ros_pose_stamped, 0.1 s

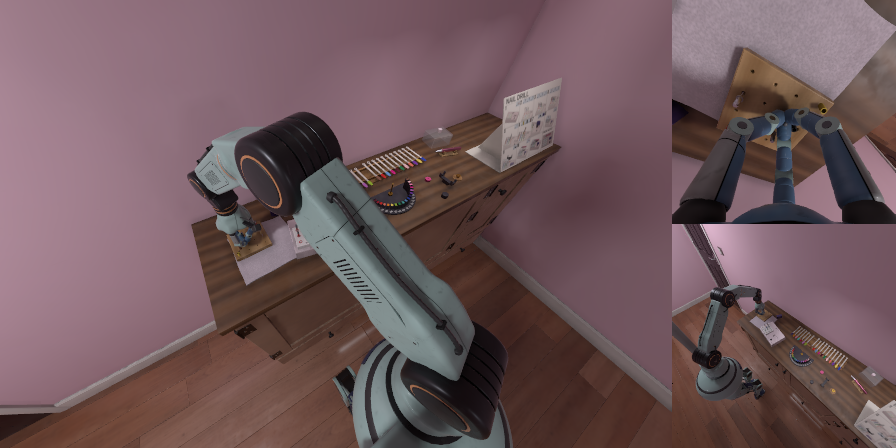R 545 208 42, 0 0 -100, -3 100 0, 0, tips 0 -6 146, 7 4 146, -7 4 146. Base. Head -31 52. Camera 36 171 645, 53 -32 -78, -52 -85 0
pose: {position: {x: 0.5449, y: 0.2084, z: 0.0418}, orientation: {x: -0.014, y: 1.000, z: 0.001, w: 0.002}}
gripper: {position: 0.0000}
thumb: {thumb_x: 0.0000, thumb_y: -0.0058, thumb_z: 0.1464}
index: {index_x: 0.0069, index_y: 0.0037, index_z: 0.1462}
middle: {middle_x: -0.0071, middle_y: 0.0041, middle_z: 0.1464}
base: {forward: 0.0000, left: 0.0000, turn_left: 0.000}
head: {pan: -0.548, tilt: 0.899}

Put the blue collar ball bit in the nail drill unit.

pose: {position: {x: 0.5449, y: 0.2084, z: 0.0459}, orientation: {x: -0.014, y: 1.000, z: 0.001, w: 0.002}}
thumb: {thumb_x: 0.0000, thumb_y: 0.0017, thumb_z: 0.1424}
index: {index_x: -0.0036, index_y: -0.0017, index_z: 0.1398}
middle: {middle_x: 0.0035, middle_y: -0.0024, middle_z: 0.1399}
base: {forward: -0.0001, left: -0.0001, turn_left: 0.000}
